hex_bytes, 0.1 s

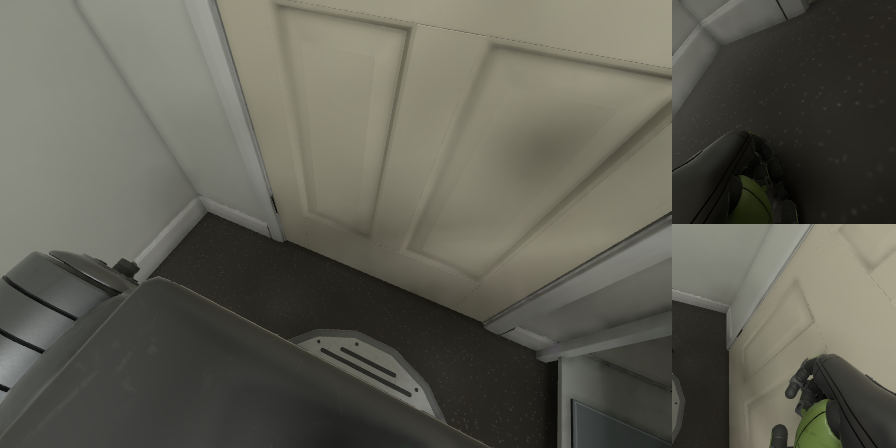R 237 105 125, 0 100 1, -50 -1 87, 18, tips 17 24 106, 17 70 108, 7 44 74, -10 40 66, -21 39 59. L -277 976 186, 4 99 -10, 41 -11 -91, 16, tips 17 -25 106, 18 -67 106, 6 -44 75, -10 -40 66, -21 -39 60. Base. Head 25 56. Camera 972, 0 83 56, 100 0 0

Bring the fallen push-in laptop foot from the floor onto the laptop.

800800800800800800D048008008008008008008008008008008008008008008008038037EF8287FB7FED128008008007FF7F980D800800800800800800800800800800800800800800
